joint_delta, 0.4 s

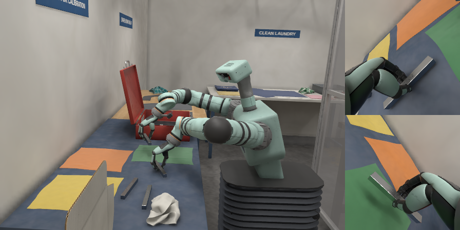R joints 113 42 -73 96 -139 90 -141, 590 19 73, 0 0 -100, 96 29 0, 9, tips 13 27 104, 19 48 105, 5 49 105. L joints 110 83 -88 134 92 -98 131, 505 236 17, 0 0 -100, -93 -36 0, 9, tips 12 -28 104, 16 -49 105, 4 -49 105. Torso joints 121. Base. Camera 401 1452 528, 5 -97 -23, -100 -6 4

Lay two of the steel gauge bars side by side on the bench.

R500501501500501500499491t504534481i498479489m499488493 L497499499500496501502491t504467482i500521489m500513494 B500500500
